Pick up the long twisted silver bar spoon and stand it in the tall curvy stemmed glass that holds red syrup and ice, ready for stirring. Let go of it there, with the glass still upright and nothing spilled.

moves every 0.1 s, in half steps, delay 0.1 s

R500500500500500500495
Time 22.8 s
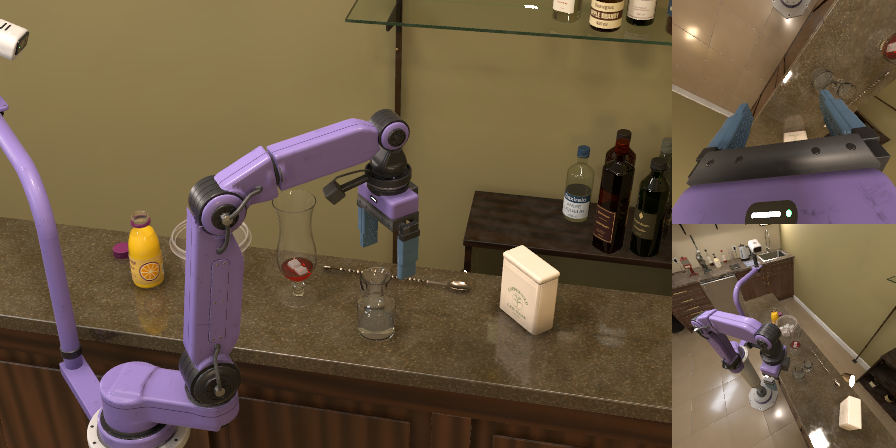C532 R516730582500600500448500585094e455687556

R499504503500504500500
R499508506500508500483
R497516517500518500500
R495522532500528500471
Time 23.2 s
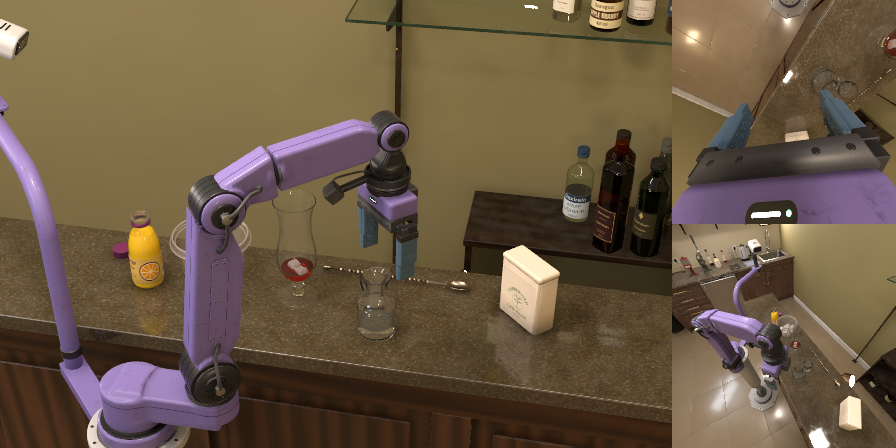C532 R515731583500600500452500588082e455687556

R491526549500532500500
R489526560500536500489
R487526568500538500500
R486528574500538500489
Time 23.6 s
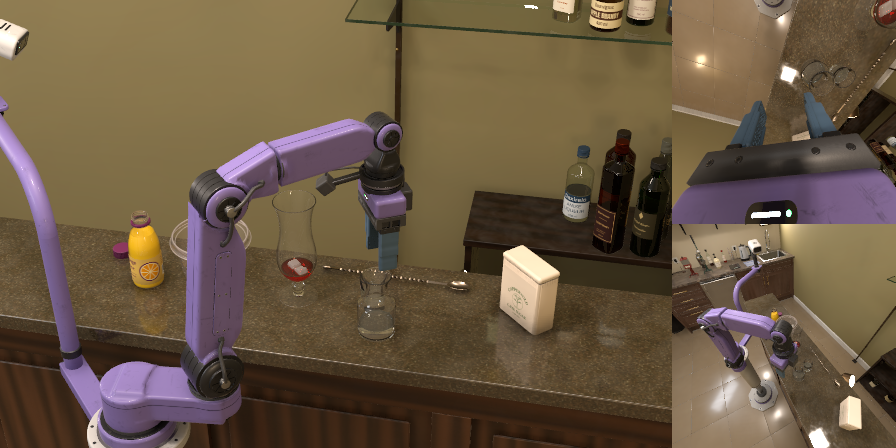C532 R513737595500600500476500597054e455687561

R486530581502536499500
R485530586502536499493
R484534592500538500500
R482538596501536502500
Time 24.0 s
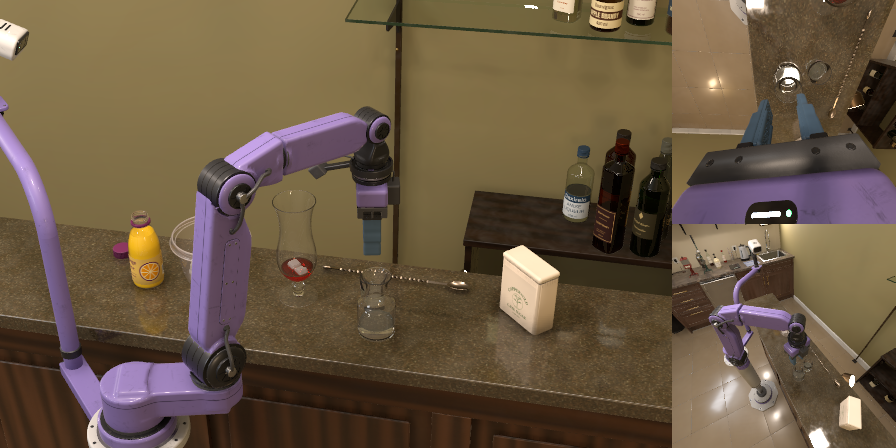C532 R510744613500600499505501600036e457688569

R483542598503530501500
R484546596502524499500
R482552593502514499500
R483558590
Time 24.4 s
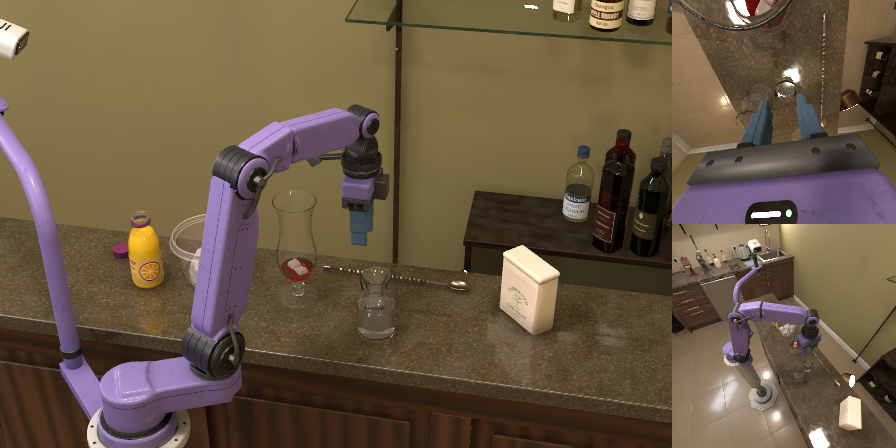C532 R506754635500600500526500597036e461690583

R485564582
R486572574500500500500
R491574559
R493572540
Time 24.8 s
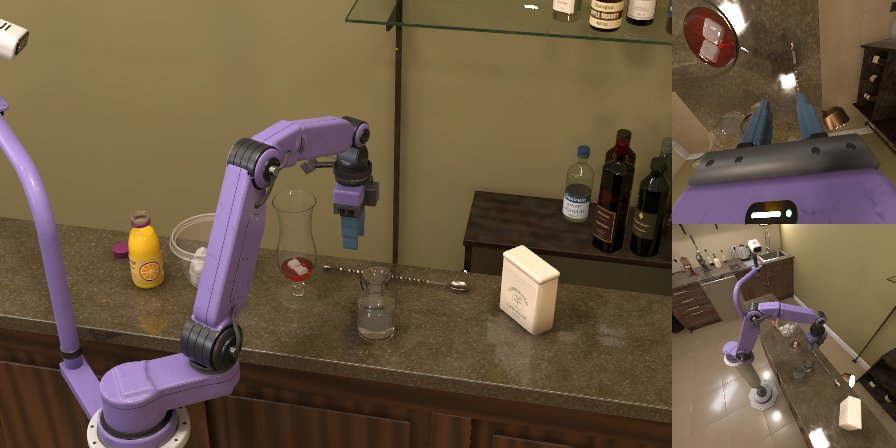C532 R503769653500600499527501596036e465695598

R495562525
R497552514
R501538504e512514507
R501524502
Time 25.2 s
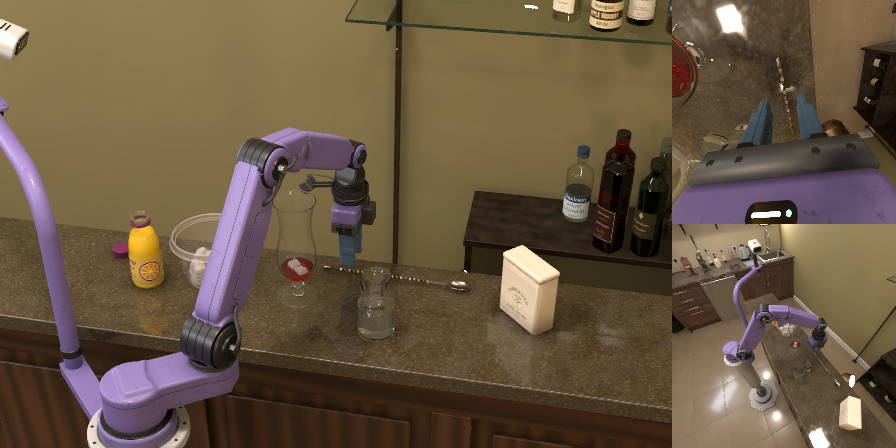C532 R502781657500600500527500596036e467699606

R501512502
hold
hold
hold
R502506499
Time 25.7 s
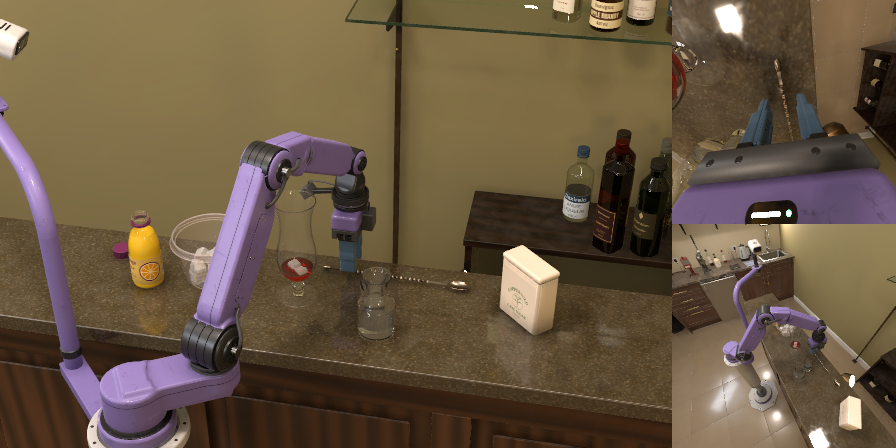C532 R502785658500600500527500596036e469700606

R502514499
R502518499
R500520500500500500487
R501516502
